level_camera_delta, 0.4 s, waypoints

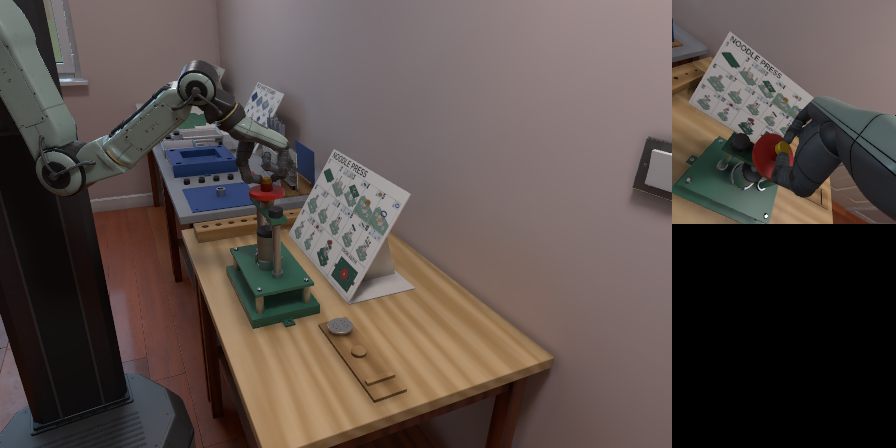R -143 350 1006, 4 100 2, 92 -5 39, 8, tips 22 37 128, 24 73 131, 8 54 75, -14 52 67. Base. Camera 1397, 1 40 91, 100 -3 0

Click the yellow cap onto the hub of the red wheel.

R500492500499500500502t500498499i500501500m500500501r500500500 B500500500
